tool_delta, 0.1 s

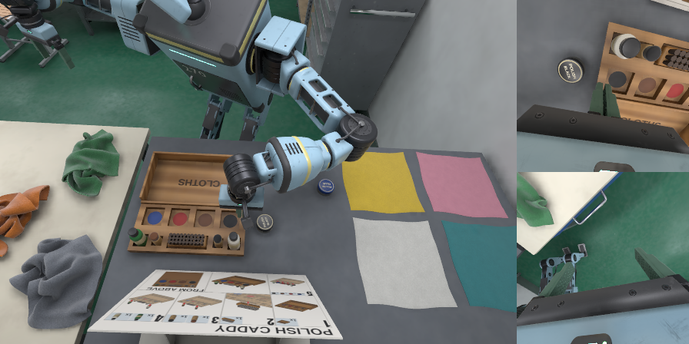R -672 566 815, 0 100 0, -89 0 45, 110. L -16 690 306, 0 100 0, -100 0 5, 3. Base. Camera 770, 4 84 54, 100 -4 0

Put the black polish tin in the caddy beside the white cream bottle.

L500499500500500500510
